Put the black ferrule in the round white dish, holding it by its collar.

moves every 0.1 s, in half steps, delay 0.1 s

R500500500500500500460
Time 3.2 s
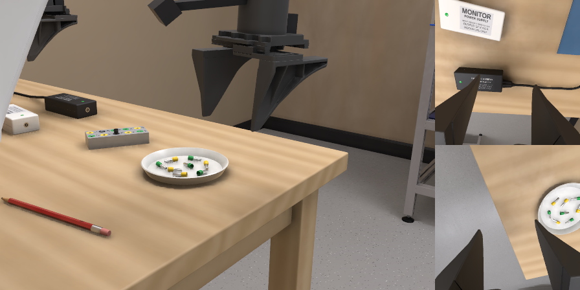C519 R504541385498600499432500573075 L403540494499600499432501573075

R489502512500498500460
R474504532502492499460
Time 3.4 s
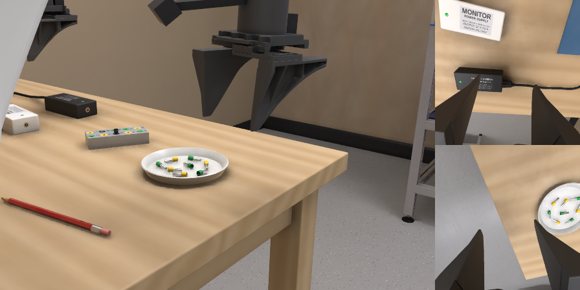C519 R504541386498600499432499573062 L403540494499600499432501573075

R455506555503486498469
R439510578503476498500
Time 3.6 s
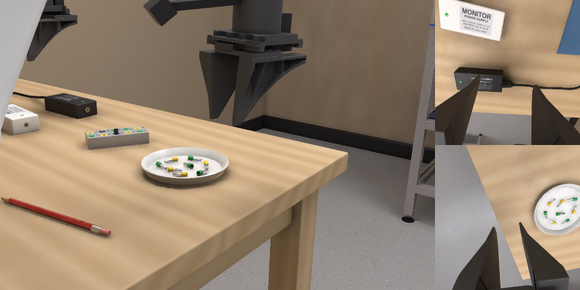C519 R501541389498600500430499572023 L403540494499600499432501573075

R425510589505470497500
R418512597505464497500
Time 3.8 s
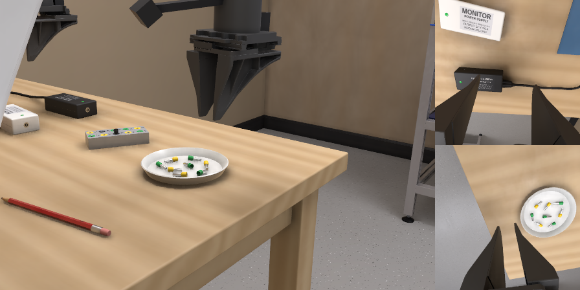C519 R496542396499600501425499566020 L403540494499600499432501573075

R415512599507460495500
R416514603507458493500
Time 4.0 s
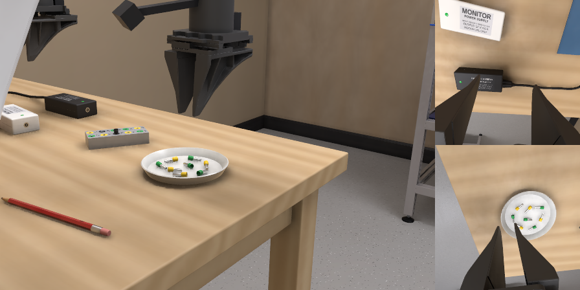C519 R489543404500600503418498558020 L403540494499600499432501573075

R414516602507456493500
R416520601508456494500
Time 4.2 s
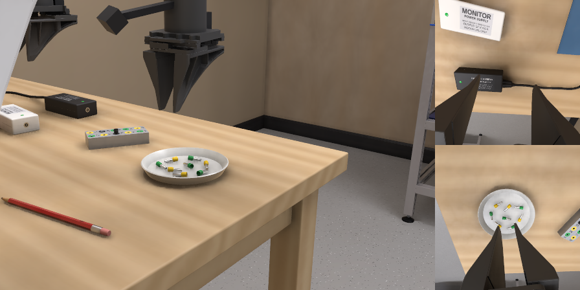C519 R482544413502600505412499547020 L403540494499600499432501573075

R417526598507458495500
R420532593505462494500
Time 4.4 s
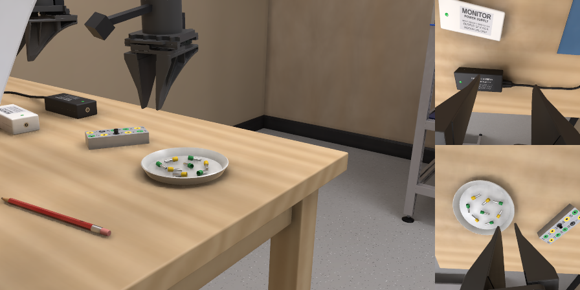C519 R474545422502600508406499535020 L403540494499600499432501573075

R429536584504470495500
R440536575503476498500
